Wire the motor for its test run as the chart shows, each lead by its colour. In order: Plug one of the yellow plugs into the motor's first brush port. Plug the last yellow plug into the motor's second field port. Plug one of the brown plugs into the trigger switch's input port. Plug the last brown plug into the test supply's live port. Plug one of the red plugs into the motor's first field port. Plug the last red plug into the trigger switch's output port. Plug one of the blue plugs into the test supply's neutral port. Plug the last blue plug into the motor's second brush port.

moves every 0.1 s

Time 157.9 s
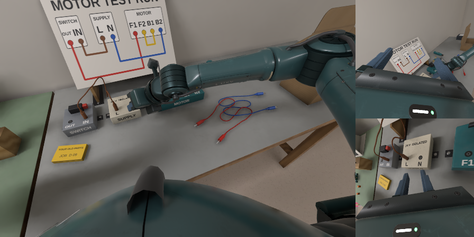C549 R465591340438572531572537559030e573536319 L427498304536507593583543464110e375562256 E491549

R523497498483508504503
R523498499483508503500
R523499499483508503500
R523498499482509502500
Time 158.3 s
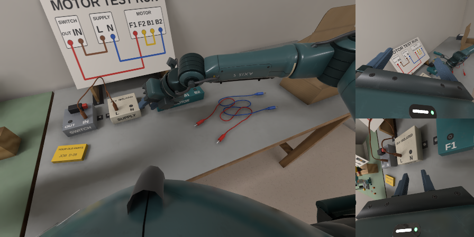C549 R475590340437575520576553538033e583536316 L427498304536507593583543464110e375561256 E491549

R523498499482509501503
R523498500483509501500
R523498500483509501500
R523498500483509500500
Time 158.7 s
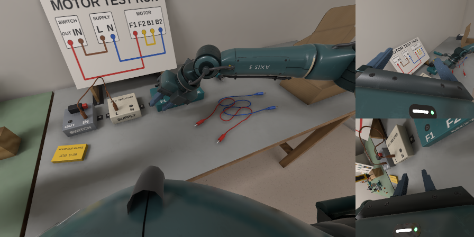C549 R485589339438578509578561513036e591537313 L427498304536507593583543464110e375561256 E491549

R523498500483509500504
R523498500483509499500
R523498500483509499500
R522498500483510498500e510498495
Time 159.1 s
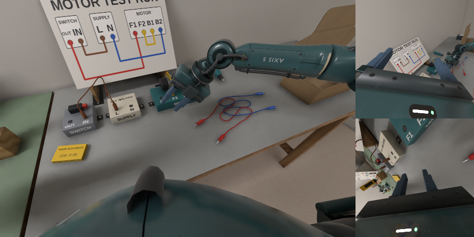C549 R494588339439579498579560487040e597538310 L427498304536507593583543464110e375561256 E491549

R522499500483510498500e509498495
R522500500483509497500e508499496
R521502500483509497500e508501496
R521503501484510496500e505500497
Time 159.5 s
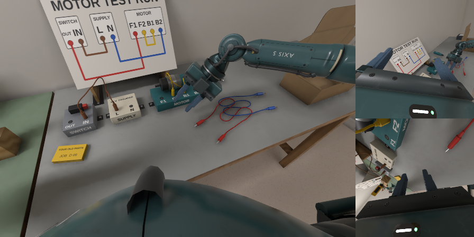C549 R504588339441580487577551462040e600538308 L427498304536507593583543464110e375562256 E491549

R520504501484510495500e504501498
R519505500484509495500e502501499
R519508501483509495500e501501500
R518510501484509495500
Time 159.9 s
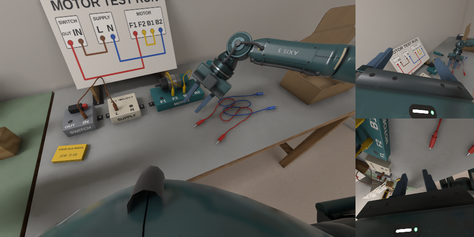C549 R512590340444579476573534441040e602538307 L427498304536507593583543464110e375562256 E491549

R517511501484510494500
R516513501484510493500
R515515501485509493500
R512514501488507494500
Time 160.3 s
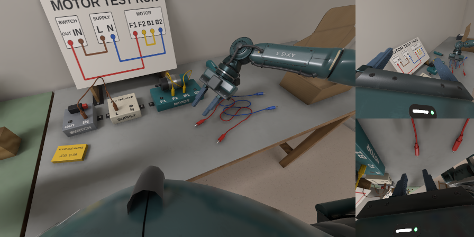C549 R519595340447578465566512426040e601539307 L427498304536507593583543464110e375562256 E491549

R509510501491505495500
R505507500494503496500
R503504500497502498500
R501502500
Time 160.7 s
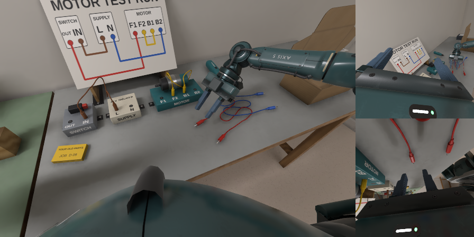C549 R521598340450577461562501422040e600540308 L427498304536507593583543464110e375561256 E491549

hold
R500500501500500500500
hold
R500500500
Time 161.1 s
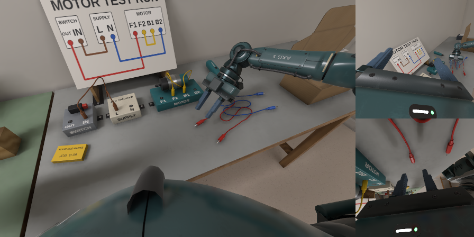C549 R522599340449577461562500421040e600540308 L427498304536507593583543464110e375562256 E491549

hold
R500502500500500500488
R500509500
R499518500
R499522500
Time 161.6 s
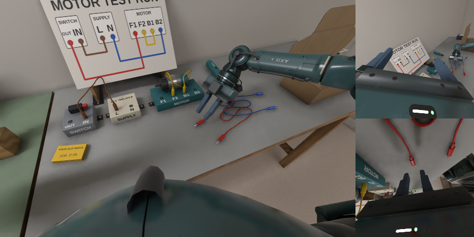C549 R521602340449577461562500421028e599542308 L427498304536507593583543464110e375562256 E491549

R500523499
R500519500
R500514500
R500508500
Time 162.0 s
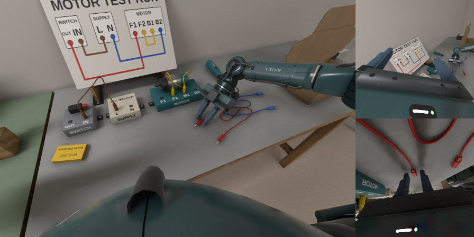C549 R521610340449577460562500421028e598546309 L427498304536507593583543464110e375562256 E491549

R500506500
hold
R500504500
hold
hold
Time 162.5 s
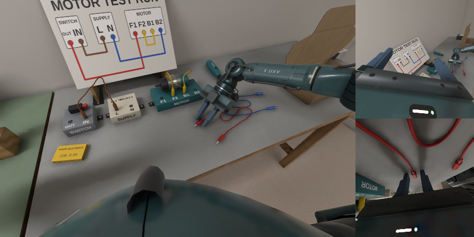C549 R521611340449576460562500421028e598546309 L427498304536507593583543464110e375562256 E491549

R500504500500500500472
hold
hold
hold
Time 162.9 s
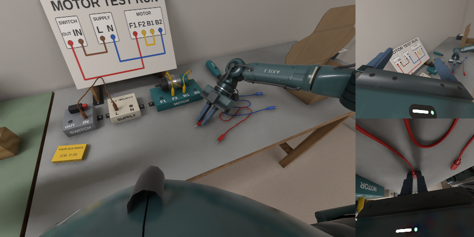C549 R522611340449576459562500422012e597546309 L427498304536507593583543464110e375562257 E491549

hold
hold
R499498500503499501500
R498487499506497504500
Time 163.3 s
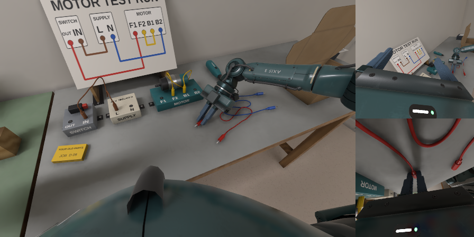C549 R521610340449577461563502422012e598546309 L427498304536507593583543464110e375562256 E491549

R496475497509495507500
R495469494511492509500
R493470493513491510500
R491472492514491510500
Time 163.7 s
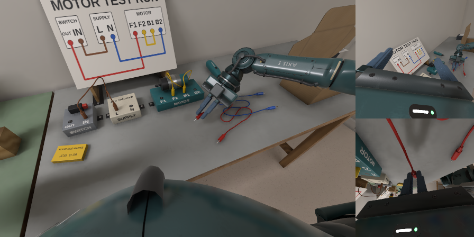C549 R519598338443576468569524432012e604543305 L427498304536507593583543464110e375561256 E491549

R490475491515491510500
R489478490516491509500
R488481489516491508500
R486485488516491508500
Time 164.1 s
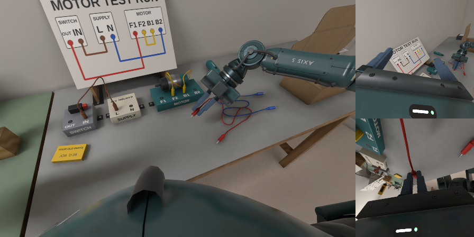C549 R514589333437574477573547450012e608541301 L427498304536507593583543464110e375561256 E491549

R484488487516492507500
R483492486517492506500e506496495
R482494485518492506500e503495497
R481497485517492505500
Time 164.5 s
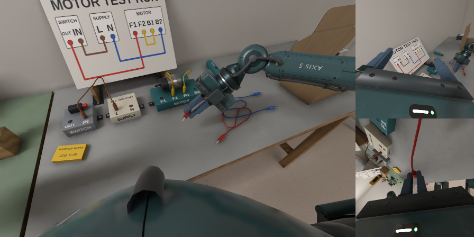C549 R507586327432572488572563473012e611539299 L427498304536507593583543464110e375561256 E491549

R481499486517492504500
R481501486518492503500
R482501489518493503500
R483501494518493502500
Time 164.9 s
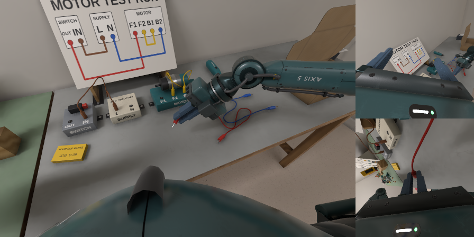C549 R499586322429571499571571498012e610539300 L427498304536507593583543464110e375561256 E491549

R486502499519493501500
R489503503519493500500
R491503507518493500500
R492502511518493499500
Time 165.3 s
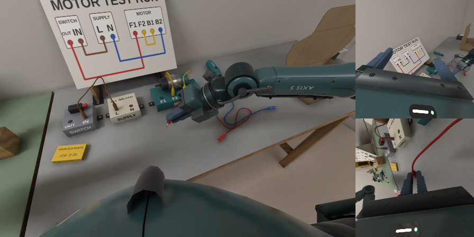C549 R494587324429569511569568525012e607539302 L427498304536507593583543464110e375561256 E491549

R495502515519493498500
R496503519519493497500
R498503522518494496500
R499502524518494495500e494497505
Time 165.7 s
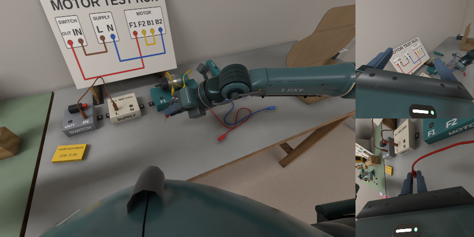C549 R493588332430568522569554548012e604540304 L427498304536507593583543464110e375561256 E491549

R501502526519494495500e495495504
R501502527518494494500
R501502528518494493500
R501501528518494493500
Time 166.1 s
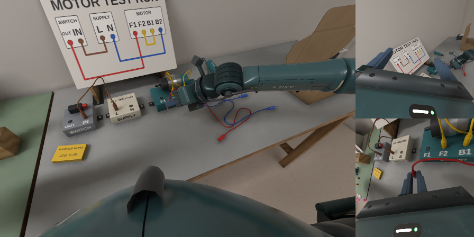C549 R493589343434567534567533567012e602538307 L427498304536507593583543464110e375561256 E491549

R501502528517494492500
R501502527516495492500
R501501525515495492500
R502501520512496493500e493495504
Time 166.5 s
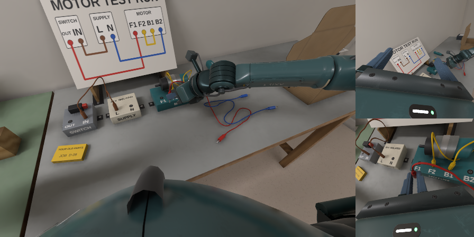C549 R493590354438565544563509577012e598538309 L427498304536507593583543464110e375561256 E491549

R501500514509497495500
R500500509506499497500
R500500505503500498500
R500500502
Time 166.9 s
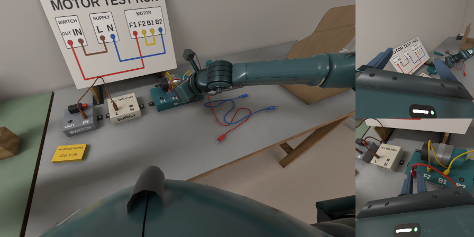C549 R493590358440564548562500578012e597537310 L427498304536507593583543464110e375561256 E491549

hold
hold
R500500500500499500500
hold
hold
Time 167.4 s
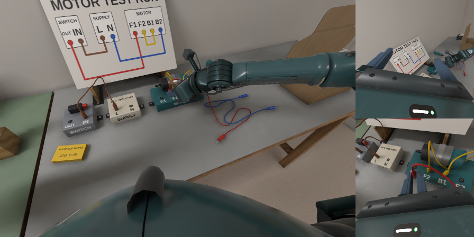C549 R493590358440564547562500579012e597537310 L427498304536507593583543464110e375561256 E491549

hold
R493503505
R486505511
R481507514
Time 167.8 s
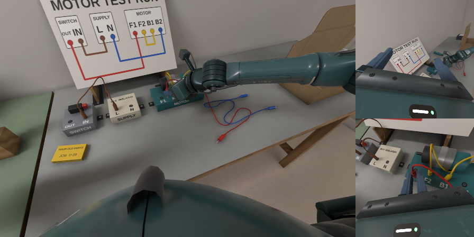C549 R490591361440564547561500579012e593538312 L427498304536507593583543464110e375561256 E491549

R481506514
R485507511
R490507507
R495507504
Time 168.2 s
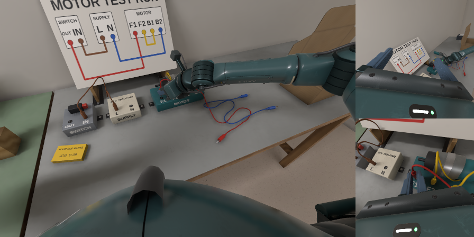C549 R484594365440564547561500579012e586540315 L427498304536507593583543464110e375561256 E491549

R498507502
R500510500e497504501
R500512499e497503501
R500512499e499506500
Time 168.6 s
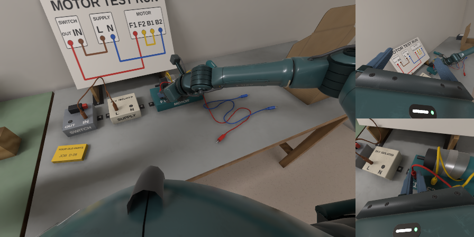C549 R484598365440564548562500579012e585541316 L427498304536507593583543464110e375562256 E491549

Re499505500
hold
hold
R500511499499500499500
R500517500498500498500
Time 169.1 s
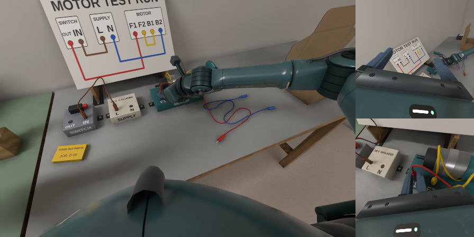C549 R484598366440564548562500579012e585543316 L427498304536507593583543464110e375562256 E491549

R500520500497500497500
R500520500
R500519500
hold
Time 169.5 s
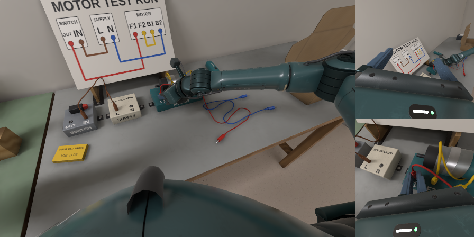C549 R483600366439564548562499579012e585544316 L427498304536507593583543465110e375562257 E491549

hold
R500509499498500498500e496497502
R500500499499500499500
R500498499
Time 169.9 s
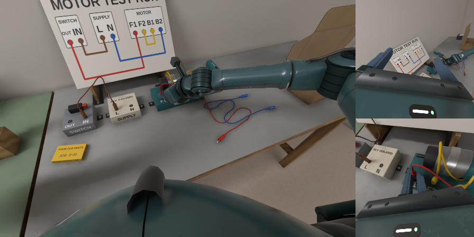C549 R484599365440564547562500579012e586543315 L427498304536507593583543464110e375561256 E491549

hold
hold
hold
R500498499500500500516
hold
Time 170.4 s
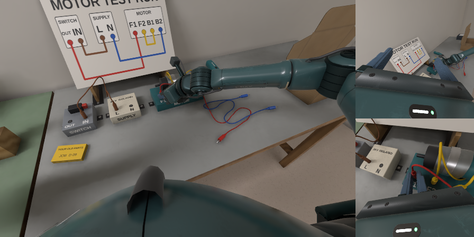C549 R484599365440564547562500579016e585542315 L427497304536507593583543464110e375561256 E491549

hold
hold
R502500499499501500500
R510494492497502500500
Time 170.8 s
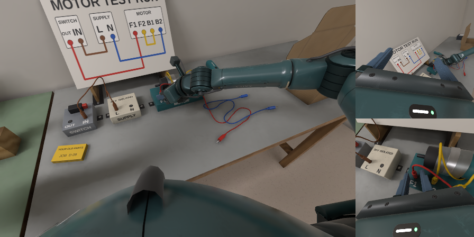C549 R484599365440565547562500578028e585542315 L427498304536507593583543464110e375561256 E491549

R519488485494504500500
R526485480490508500500
R527487478487511500500
R525490479485512500500e517487490
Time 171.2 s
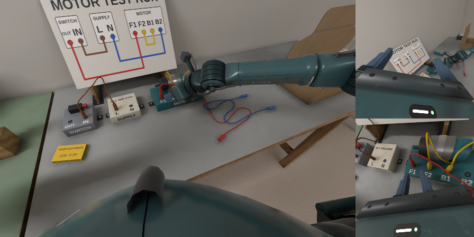C549 R493593357445570545570510571028e594538311 L427498304536507593583543464110e375561256 E491549

R522494481485512499503e513487492
R520496483485512499500
R519497484484512499504
R518496486484513500500
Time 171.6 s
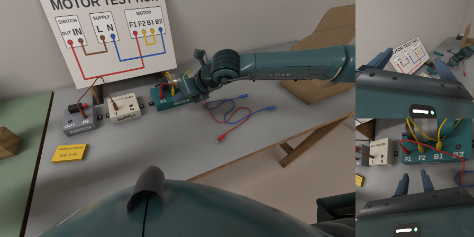C549 R502591350453580537581523554032e599534308 L427497304536507593583543464110e375561256 E491549

R517497486485513500500
R516498486485512499500
R516498486485512499504
R516498487485512500500
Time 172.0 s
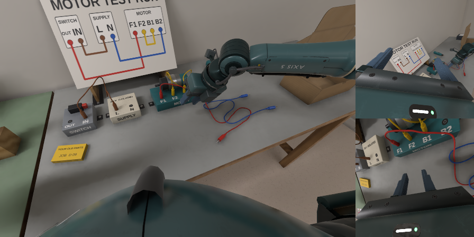C549 R510589344460588527589531532036e603532306 L427497304536507593583543464110e375561256 E491549

R516498487485512500500
R516498488484512499500
R516498488484512499503
R516498488485512499500e507495494
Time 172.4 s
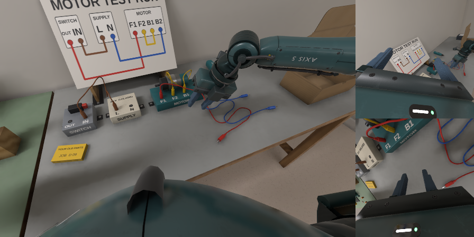C549 R516588339464592513593535508039e606531303 L427497304536507593583543464110e375561256 E491549

R516498488485512500500
R515499488485512500500
R515501488485512499500
R515502489485512499500
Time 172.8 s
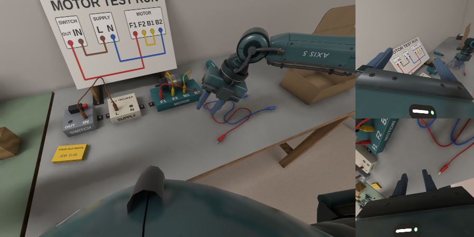C549 R523588334466594499593534483039e609531300 L427498304536507593583543464110e375562256 E491549

R515502490485512499500
R514503490485512500500
R513505490485513500500
R513507490485513499500
